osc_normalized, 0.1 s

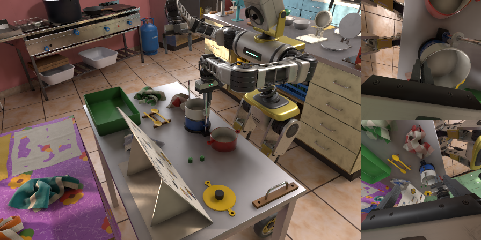R 332 -283 309, 11 41 -91, -97 26 0, 110. L 304 -52 113, 0 0 -100, 100 1 0, 5. Base. Camera 904 879 757, -36 -75 -56, -89 46 -4

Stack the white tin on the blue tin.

[0.000, 0.000, 0.000, 0.000, 0.000, 0.000, -1.00, 0.000, 0.000, -0.010, 0.000, 0.000, 0.000, 1.00, 0.000, 0.000, 0.000]
